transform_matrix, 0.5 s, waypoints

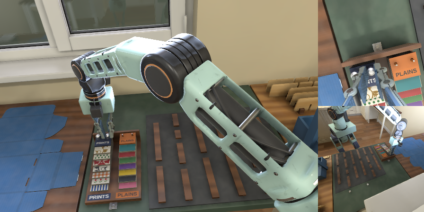R 660 237 89, 11 -3 -99, -34 -94 0, 15. Camera -15 299 703, 73 -28 -62, -40 -91 -5
matrix: 0.935 -0.339 0.106 0.660 -0.337 -0.941 -0.034 0.237 0.111 -0.004 -0.994 0.089; gripper: 0.015

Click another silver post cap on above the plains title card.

matrix: 0.937 -0.338 0.093 0.670 -0.336 -0.941 -0.030 0.185 0.098 -0.003 -0.995 0.125; gripper: 0.034
